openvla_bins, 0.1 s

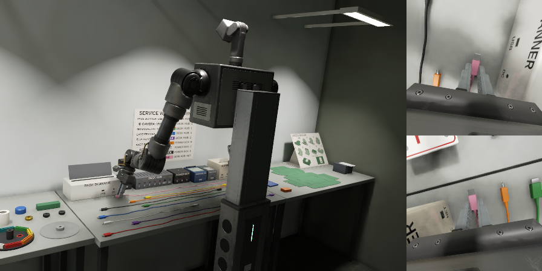R 232 284 2292, 15 92 36, 60 20 -77, 14. L -437 309 1770, -34 94 -2, -61 -20 77, 14. Base. Camera 1436, 10 -98 -17

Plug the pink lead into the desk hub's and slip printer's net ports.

129 120 125 128 118 128 0 136 119 132 129 138 128 1 128 128 128
